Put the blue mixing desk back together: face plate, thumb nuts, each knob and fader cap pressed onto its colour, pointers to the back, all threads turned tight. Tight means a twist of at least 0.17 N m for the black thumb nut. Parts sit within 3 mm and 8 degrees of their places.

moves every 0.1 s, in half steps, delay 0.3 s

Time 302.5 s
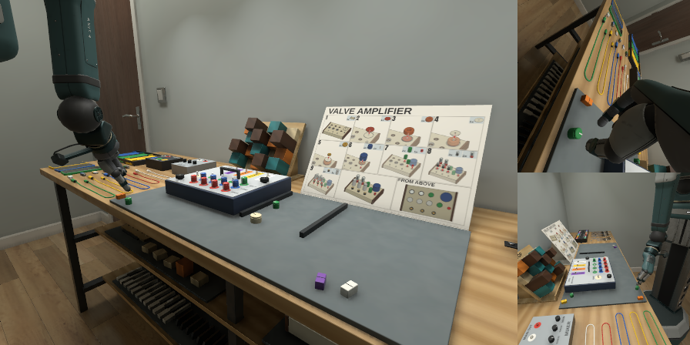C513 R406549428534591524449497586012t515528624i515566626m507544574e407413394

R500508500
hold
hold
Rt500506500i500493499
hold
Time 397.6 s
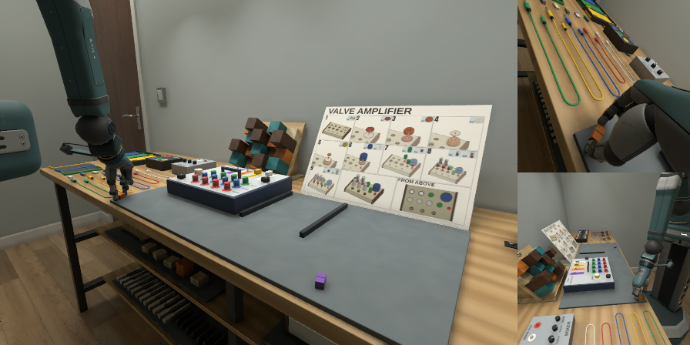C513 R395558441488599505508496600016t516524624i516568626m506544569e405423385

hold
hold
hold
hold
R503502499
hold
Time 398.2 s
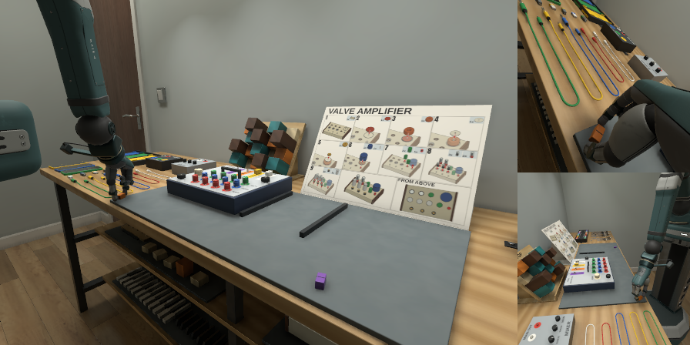C513 R396558441486599505510496599019t517522624i516568626m506544569e405423385

hold
Rt500498501
hold
Rt499502501i500494500m500500505
Rt499504500
Rt499505500i500493499m500500505
Rt498505500i500493500
Rt498505500i500494500
Rt499502500i500499500
Rt499506499i501496498m500500499
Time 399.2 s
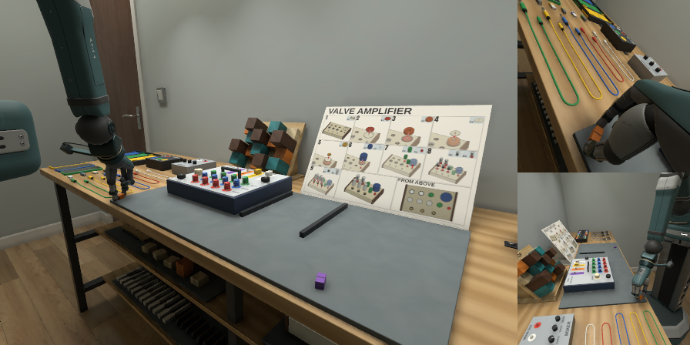C513 R396558440486599505510496599013t517524625i516561626m507543574e406423385

Rt499510498i501493497m500500497
hold
Rt499512498i501492498m500500497
Rm500500497
Rt499511497m500500497
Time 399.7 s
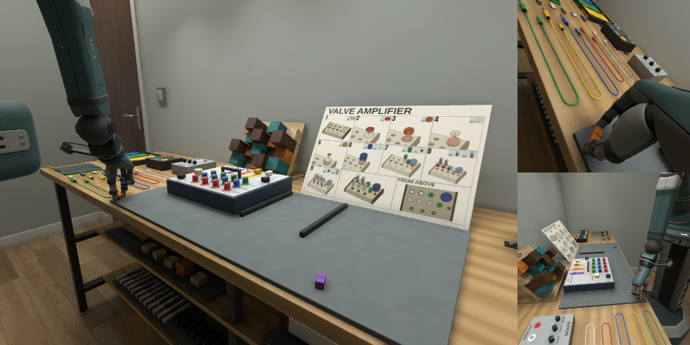C513 R396558440486599505510496599012t516524625i516559625m507544573e406423385

Rm500500497
hold
Rm500500497
hold
hold
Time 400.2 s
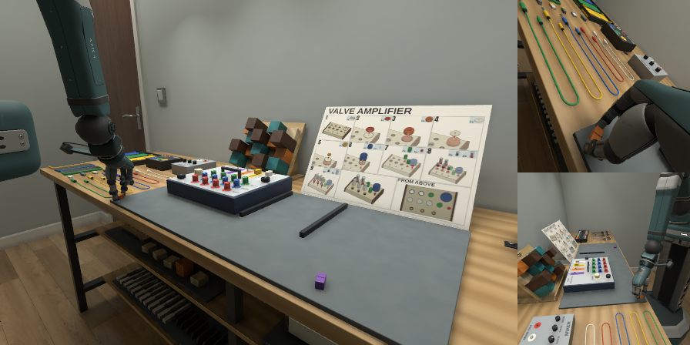C513 R396558440486599505510497599012t516525625i516559626m507544568e406423385

Rm500500497
R502500501
R503480502
R507454504500502500500t500510498m500501498
R525434508500506500500t501509499i501493498
R549432515500512500500t502507499i501495498m500500501
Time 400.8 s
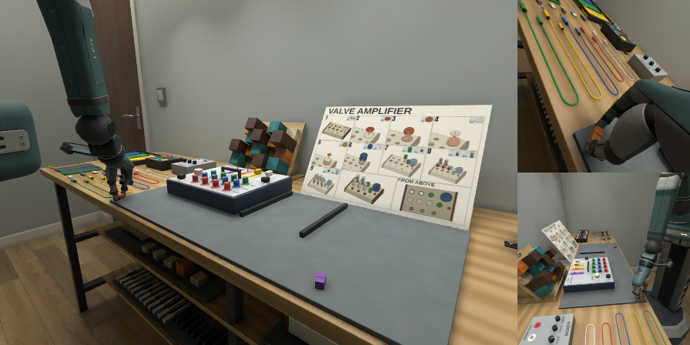C513 R396558440486599505510496599011t515525624i516560626m507544564e406423385

R577446522500518500500t502506499m500499503
R599464528500522500500t501506499m500499504
R612478531500522500500
R615488533500522500500
R616492531500522500500t500507499
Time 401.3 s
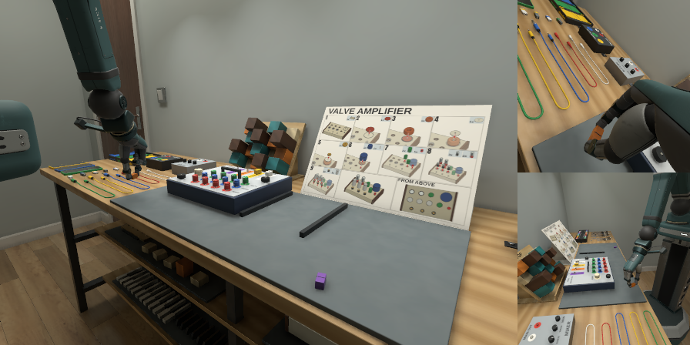C513 R408543444486599507521496598012t516525625i516560625m507544565e411412377

R618492532500522500500t501508498i501493498
R618494532501520498500t501509498i501492498m500500499
R618494532501520498500t501510498i501491498m500501498
R619492530501520498500
R619492530500518500500m500501498
